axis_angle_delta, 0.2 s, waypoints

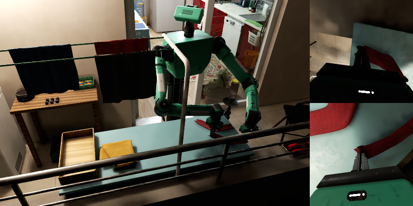R 514 -16 867, -1 -2 -100, 91 41 -1, 3. L 656 163 868, 0 1 -100, -17 -99 0, 4. Base. Camera 1483 -902 2013, -75 33 -58, 40 91 1

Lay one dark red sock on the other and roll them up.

right position: -1.9 0.3 0.9; rotation: -0.52 0.84 0.19 0.2; gripper: 0.3
left position: -1.9 0.3 1.0; rotation: -0.06 1.00 -0.07 0.1; gripper: 0.3
base: 0.0 0.0 0.0
